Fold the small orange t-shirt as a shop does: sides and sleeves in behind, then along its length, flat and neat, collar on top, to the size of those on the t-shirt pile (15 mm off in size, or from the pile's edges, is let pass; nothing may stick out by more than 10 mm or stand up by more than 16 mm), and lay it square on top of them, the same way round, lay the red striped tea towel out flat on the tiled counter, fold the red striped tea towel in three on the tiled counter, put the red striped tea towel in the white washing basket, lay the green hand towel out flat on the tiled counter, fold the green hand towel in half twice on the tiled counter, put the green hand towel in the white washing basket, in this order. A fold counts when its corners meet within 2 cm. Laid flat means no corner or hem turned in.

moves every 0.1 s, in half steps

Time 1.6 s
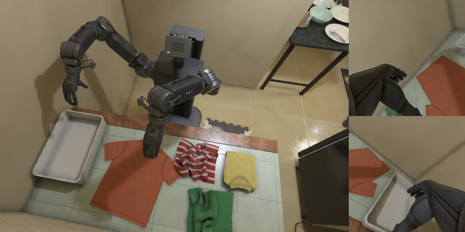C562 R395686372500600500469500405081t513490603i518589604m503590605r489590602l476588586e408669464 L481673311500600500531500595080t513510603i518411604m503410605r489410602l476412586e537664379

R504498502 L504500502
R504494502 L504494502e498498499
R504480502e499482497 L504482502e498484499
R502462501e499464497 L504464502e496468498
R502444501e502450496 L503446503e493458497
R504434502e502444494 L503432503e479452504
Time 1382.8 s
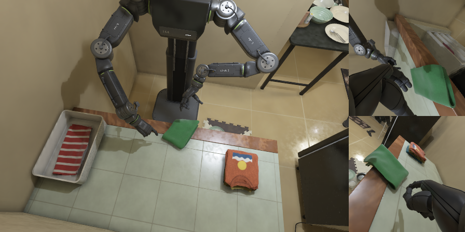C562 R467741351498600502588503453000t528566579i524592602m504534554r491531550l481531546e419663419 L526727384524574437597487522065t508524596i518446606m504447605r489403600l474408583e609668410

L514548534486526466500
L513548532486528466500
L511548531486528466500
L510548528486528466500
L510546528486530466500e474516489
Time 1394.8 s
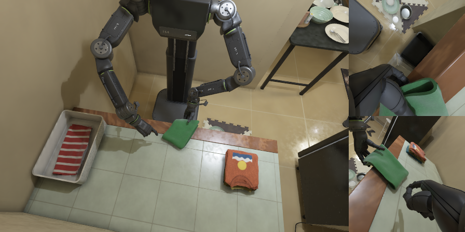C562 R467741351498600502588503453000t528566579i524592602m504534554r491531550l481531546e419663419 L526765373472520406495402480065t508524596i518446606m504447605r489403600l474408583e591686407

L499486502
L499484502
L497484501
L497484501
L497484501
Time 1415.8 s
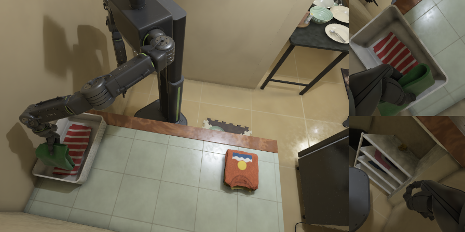C562 R407816469500600500479500402000t528566579i524592602m504534554r491531550l481531546e407706525 L367713314497557418498418443009t514472606i517450606m504451606r490443602l475422591e434646348

hold
hold
hold
hold
hold
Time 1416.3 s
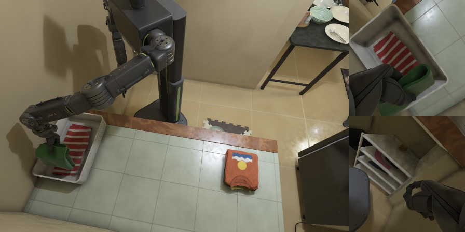C562 R407816469500600500479500402000t528566579i524592602m504534554r491531550l481531546e407706525 L367713314497557418498418443009t514472606i517450606m504451606r490443602l475422591e434646348

hold
hold
hold
hold
L511494496
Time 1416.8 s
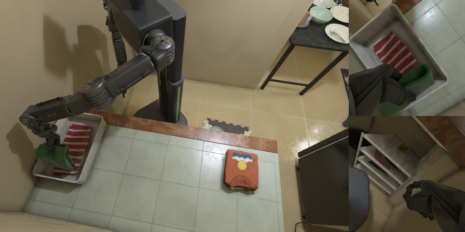C562 R407816469500600500479500402000t528566579i524592602m504534554r491531550l481531546e407706525 L367713313497557418498418443009t514472606i517450606m504451606r490443602l475422591e434646348

L517490490
L522490483
L522490483
L522494485e510488487
L518496488
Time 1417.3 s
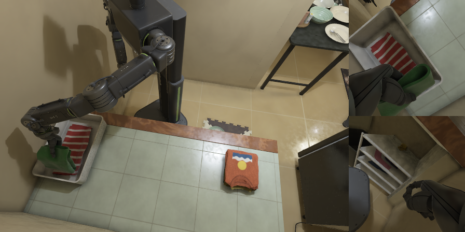C562 R407816469500600500479500402000t528566579i524592602m504534554r491531550l481531546e407706525 L371712310497557418498418443009t514472606i517450606m504451606r490443602l475422591e437644345

L517506492501500498500
L515516496
L512526498
L508528501
L505528509
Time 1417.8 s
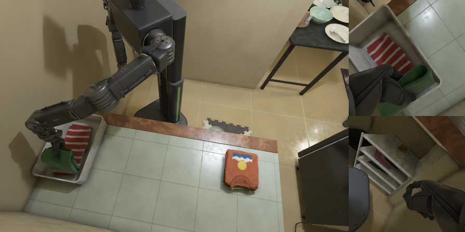C562 R407816469500600500479500402000t528566579i524592602m504534554r491531550l481531546e407706525 L373716309497557418497418443009t514472606i517450606m504451606r490443602l475422591e438645344

L503524519
L503520528499498502500
L504520532
L505520535
L505520535502498501500
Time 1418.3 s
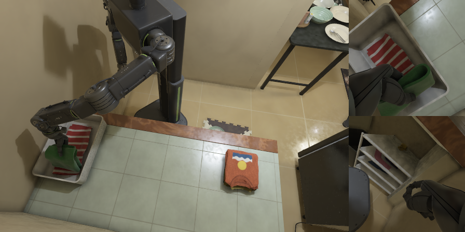C562 R407816469500600500479500402000t528566579i524592602m504534554r491531550l481531546e407706525 L373721315498557418498418443009t514472606i517450606m504451606r490443602l475422591e438647345

L503520534
L502520531500500500500
L501520529498500499500
L502518525
L502518525497500501500
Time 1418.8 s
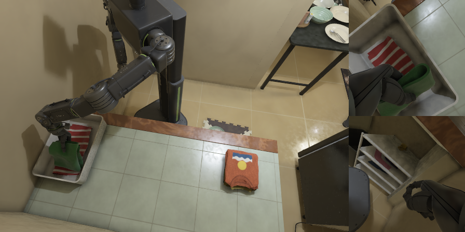C562 R407816469500600500479500402000t528566579i524592602m504534554r491531550l481531546e407706525 L373726321498557418498418443009t514472606i517450606m504451606r490443602l475422591e436648346

L503518523497500501500
L503518523497500501500
L504516521
L503514519497500501500
L502512516
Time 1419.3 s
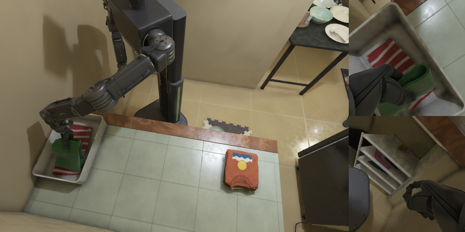C562 R407816469500600500479500402000t528566579i524592602m504534554r491531550l481531546e407706525 L373729326498555417499417445009t514472606i517450606m504451606r490443602l475422591e435650347

L502508512e498512504
Le499510502
hold
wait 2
L504500502
L504504506498500499500
